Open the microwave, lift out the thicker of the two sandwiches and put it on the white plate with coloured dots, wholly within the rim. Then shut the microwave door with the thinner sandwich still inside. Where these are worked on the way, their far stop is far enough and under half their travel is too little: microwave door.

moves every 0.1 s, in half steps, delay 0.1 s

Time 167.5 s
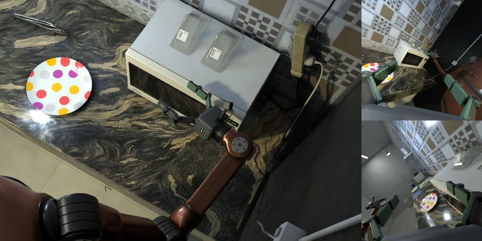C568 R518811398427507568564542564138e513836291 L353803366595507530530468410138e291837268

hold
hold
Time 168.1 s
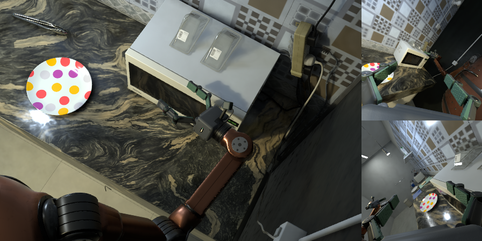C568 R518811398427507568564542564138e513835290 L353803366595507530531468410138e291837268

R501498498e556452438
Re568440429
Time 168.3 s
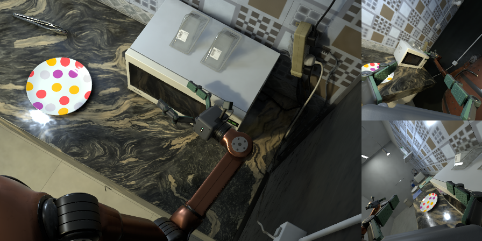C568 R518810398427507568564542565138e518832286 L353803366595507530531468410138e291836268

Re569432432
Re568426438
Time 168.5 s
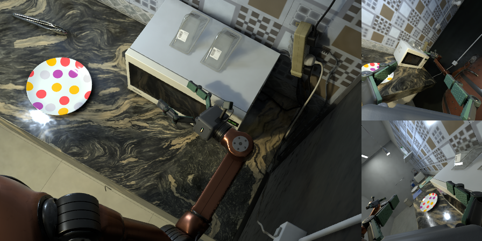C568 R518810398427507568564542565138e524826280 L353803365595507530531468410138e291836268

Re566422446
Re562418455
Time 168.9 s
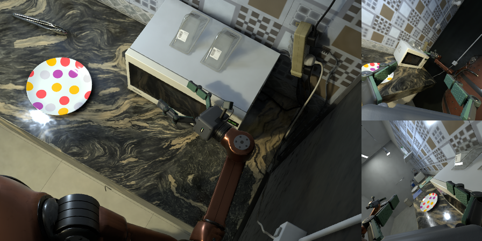C568 R518810398427507568564542565138e533816273 L353803366595507530530468410138e291836268

hold
hold
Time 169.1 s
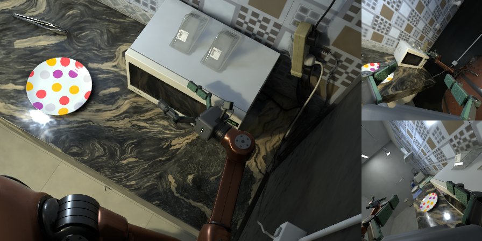C568 R518810398427507568564542565138e537808270 L353803365595507530531468410138e291836268

hold
hold
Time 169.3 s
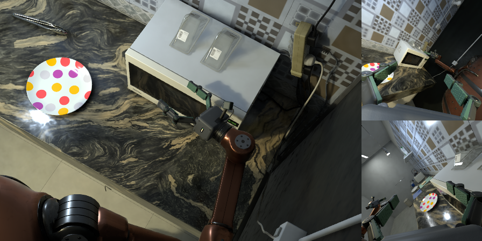C568 R518810398427507568564542565138e537808270 L353803366595507530531468410138e291836268

R497506497498512499500
R493510495494524498500
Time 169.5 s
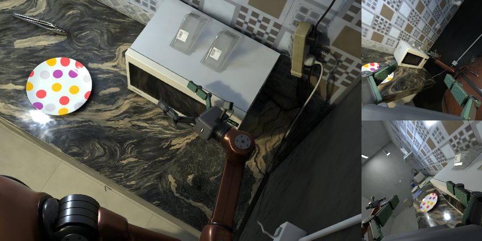C568 R518811398428507569565542564138e537808270 L353803366595507530531468410138e291836268

R493518491491536496500
R495516490491542496500
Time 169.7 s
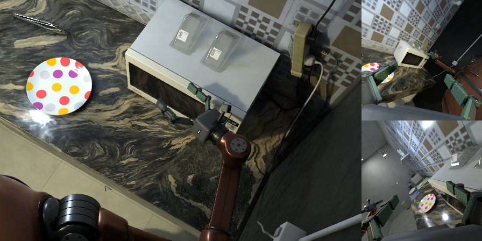C568 R517812397435510575571543556138e535809264 L353803366595507530531468410138e291836268

R501522487491546495500
R506524489493546495500
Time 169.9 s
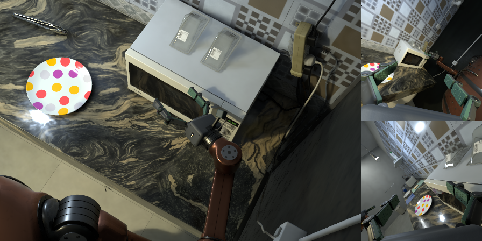C568 R517814396446513583578543545138e532809257 L353803365595507530531468410138e291836268

R511526489494546493500
R513528488494546493500
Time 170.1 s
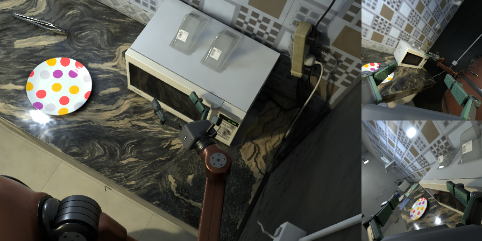C568 R518816395458516589584543532138e529809251 L353803366595507530531468410138e291836268

R518530486495546492500
R523532485497544490500
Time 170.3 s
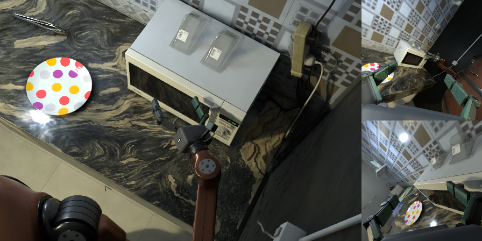C568 R519819394471518594589541519138e527808246 L353803366595507530531468410138e291836268

R531534486498544489500
R537536488497544486500
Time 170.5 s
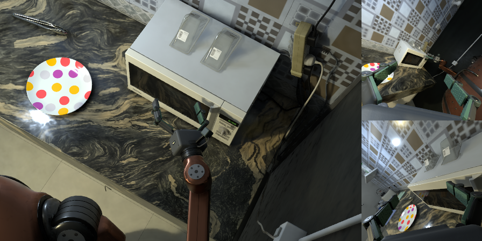C568 R522822393484519597592538507138e526807242 L353803365595507530531468410138e291836268

R541538488496544483500
R546538485496542481500e536448501
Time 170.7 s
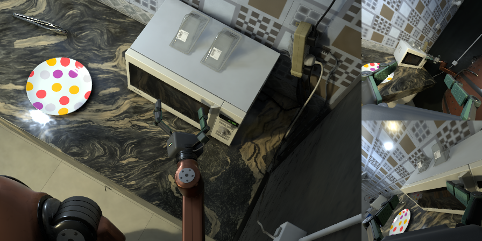C568 R524824392495521598594535498138e526805241 L353803365595507530531468410138e291836268

R553542484496542481500e534458513
R556544483495542479500e526478521
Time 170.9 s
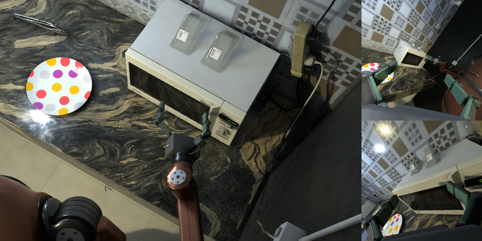C568 R528827391508522597594530486138e529800241 L353803366595507530531468410138e291836268

R556546483495542479500e518496526
R554548482495542479500e505520527
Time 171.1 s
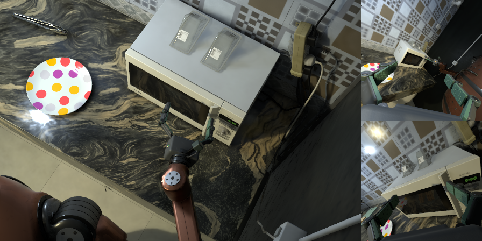C568 R533831390521522595593524474138e532798242 L353803365595507530531468410138e291836268

R548550480494542481500e490542526
R543552476494544481500e474562524
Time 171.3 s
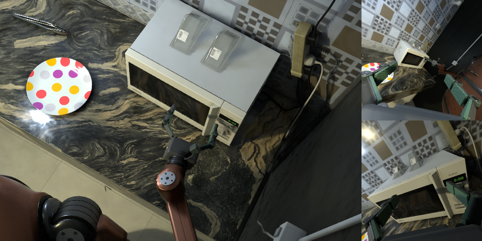C568 R539836388537521591590517459138e532801245 L353803366595507530531468410138e291836268

R538554474496544481500e459576523
R532554472498544482500e446584524
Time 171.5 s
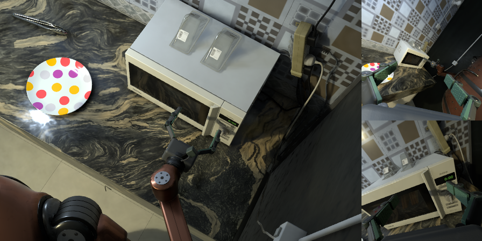C568 R542841385550520585585511448138e529807247 L353803366595507530531468410138e291836268

R524554471500544483500e436590527
R518554468503544482500
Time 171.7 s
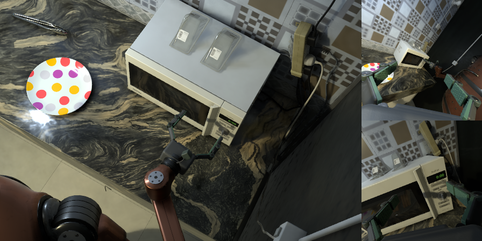C568 R544844384558518579580508440138e527810248 L353803366595507530531468410138e291836268

R513554466503544482500
R507554464505544482500
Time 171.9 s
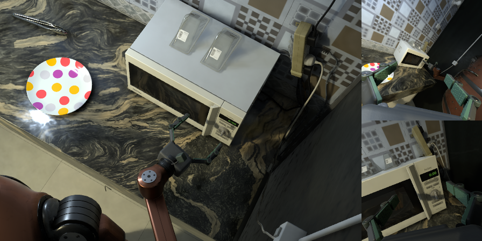C568 R546850380571512569569503428138e518822252 L353803366595507530531468410138e291836268

R502550467506540485500
R497544469505534487500
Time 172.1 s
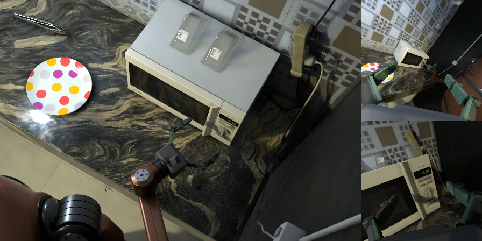C568 R546855377580508560560501420138e511829255 L353803366595507530531468410138e291836268

R497528480504522491500
hold
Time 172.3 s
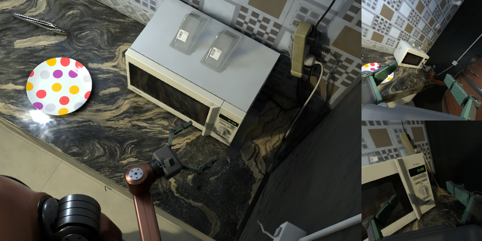C568 R546857375584505554554500416138e508831256 L353803366595507530531468410138e291836268

hold
hold
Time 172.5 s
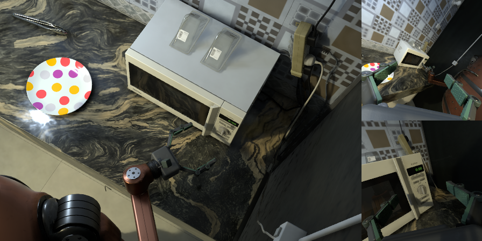C568 R546858374585503552552500415138e506833258 L353803366595507530531468410138e291836268

R515498512
R531494525
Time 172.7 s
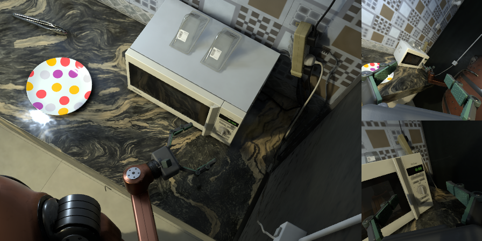C568 R546858374585503552552500415138e506833258 L353803365595507530531468410138e291836268

R552490539
R561490542
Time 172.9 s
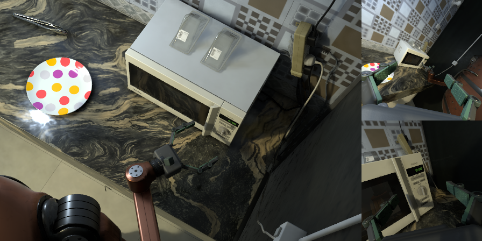C568 R550858378586503552552500414138e508833261 L353803366595507530531468410138e291836268

R553494540
R542496531
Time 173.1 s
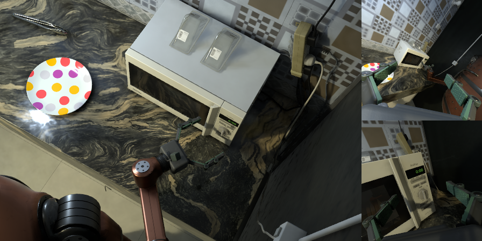C568 R556857382586503552552500414138e510833264 L353803366595507530531468410138e291836268

R530498516
R528498500
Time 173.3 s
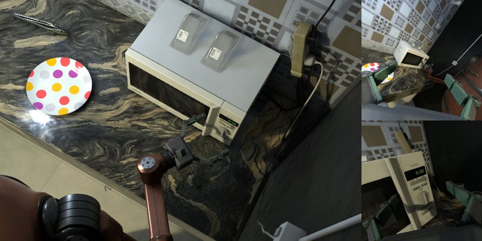C568 R558857383585503552552500414138e511833265 L353803366595507530531468410138e291836268

R528498487
R533498481
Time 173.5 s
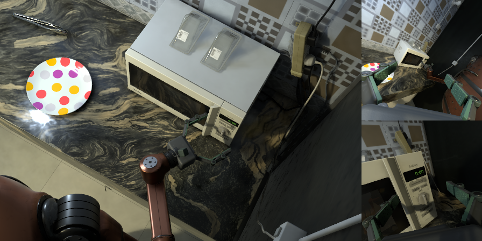C568 R560857383585503552552500415138e512831265 L353803365595507530531468410138e291836268

R531500475
R532500465
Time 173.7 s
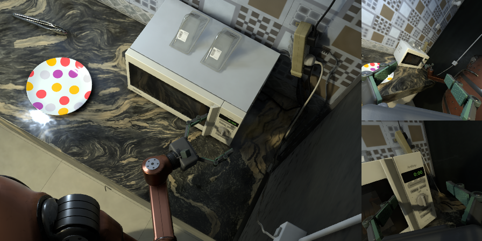C568 R561857383584503554554500416138e514830263 L353803366595507530531468410138e291836267

R528500455
R521500444
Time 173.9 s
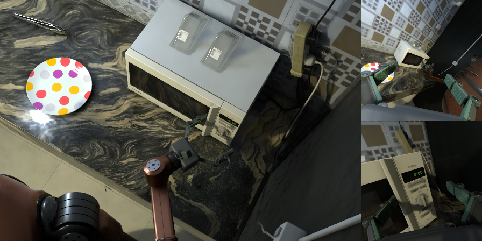C568 R561857383583504555555500417138e514829263 L352803366595507530531468410138e291836267

R515500433500510500500
R507500426500512500500
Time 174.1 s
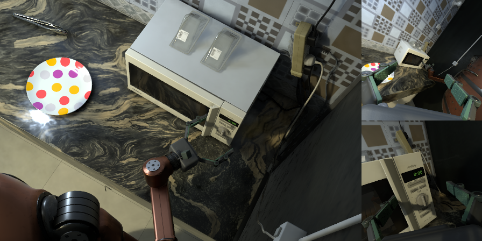C568 R560857381583504555555500416138e513829261 L353803367595507530531468410138e291836268

R498500426500518500500
R497500439500526500500
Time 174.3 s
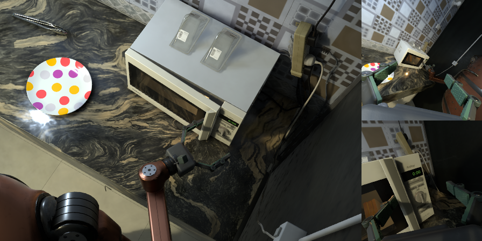C568 R556857377584504555555500416138e511829257 L352803366595507530530468410138e291836268

R489500444500532500500
R473500441500534500500e444536507
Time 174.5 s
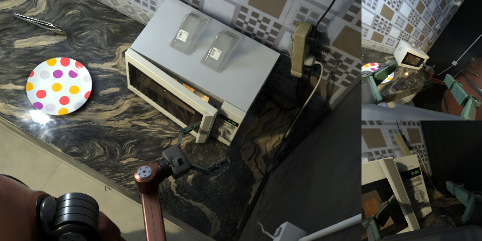C568 R553857374587504549549500413138e507832257 L353803366595507530530468410138e291836268

R449500425500528500500
R432500414500522500500
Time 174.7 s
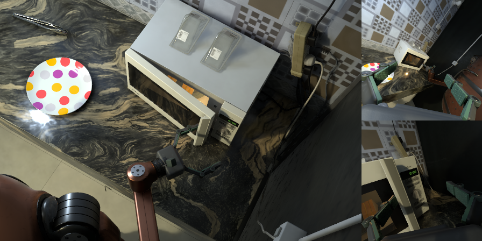C568 R548857370590504543543500410138e503835257 L353803366595507530530468410138e291836268

R422502413
R421500416501514498500
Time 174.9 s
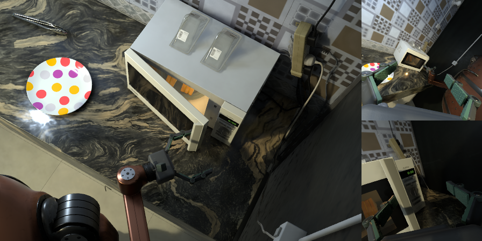C568 R541857363592504540540500408138e498836253 L353803366595507530530468410138e291836268

R430500431
R450500447500510500500
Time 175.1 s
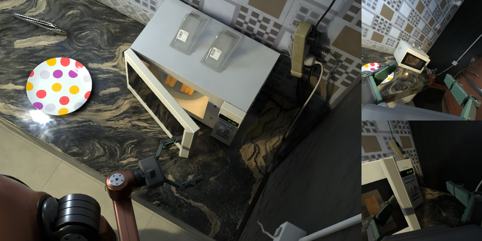C568 R535857359592504539539500408138e495836251 L353803366595507530530468410138e291836268

R475500465
hold
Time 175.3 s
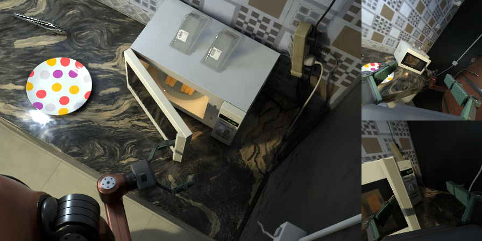C568 R530857356593504537537500407138e491836249 L353803366595507530531468410138e291836268

R505500481
R509500482
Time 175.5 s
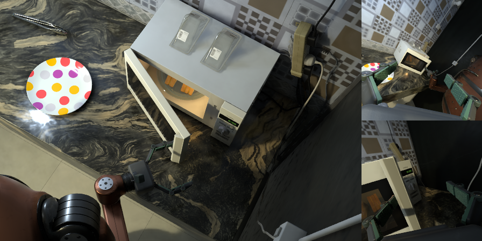C568 R529857355593504537537500407138e490837249 L353803366595507530531468410138e291836268

hold
R508500486
R502500494
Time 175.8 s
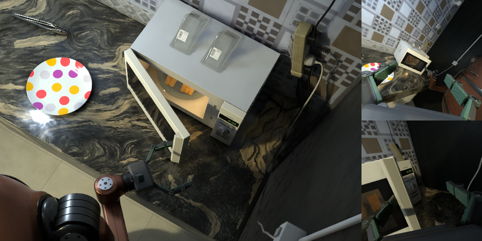C568 R529857355593504537537500407138e490837249 L353803366595507530531468410138e291836268

R490500503
R473502498
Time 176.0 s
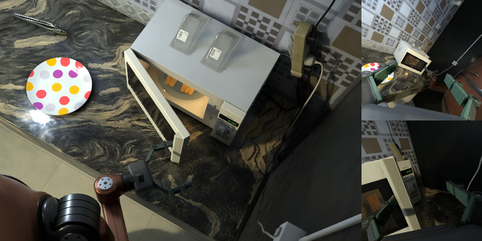C568 R529857355593504536536500407138e489837249 L353803366595507530531468410138e291836268

R454502487500498500460
R444504466500488504460
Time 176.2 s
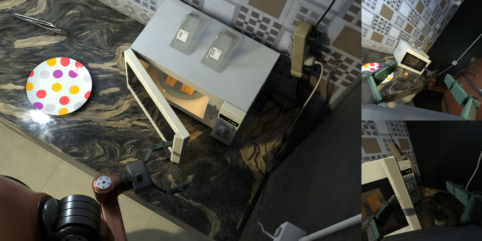C568 R526857355593504535535500407138e487838249 L353803366595507530530468410138e291836268

R449506448502478507460
R482510440500468511460e553424407
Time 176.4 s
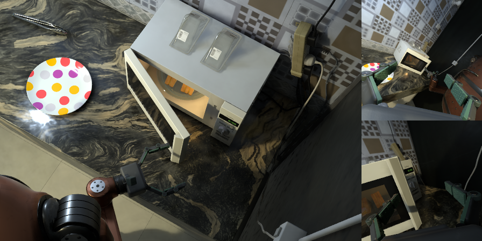C568 R522857352592505539539500408129e486837247 L353803366595507530530468410138e291836268

R518512443499462513460e587398407
R554518459496458511460
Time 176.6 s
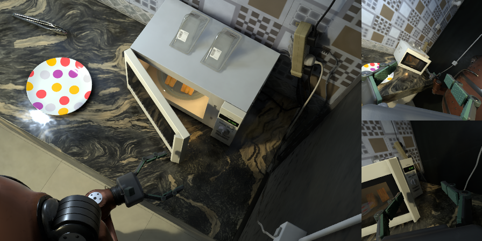C568 R520858347588508547547502412111e489832239 L353803365595507530531468410138e291836268

R576522475496458509460
R594528500495456507466
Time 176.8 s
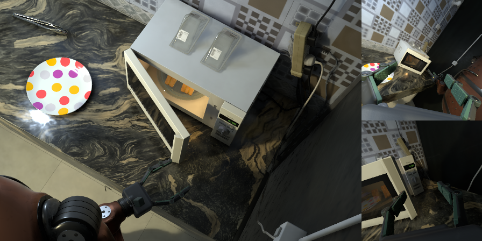C568 R526860343579512560560503420089e503817230 L353803365595507530531468410138e291836268

R602528524494456504500
R599522555495456502500
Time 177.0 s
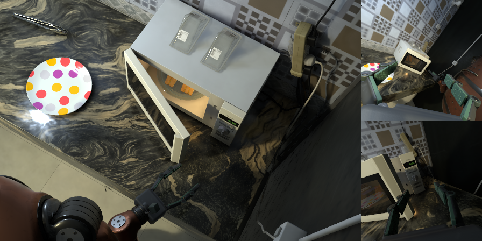C568 R535863344570513570570503429070e515807230 L353803365595507530531468410138e291836268

R583514579494458500500
R561504594494460498500
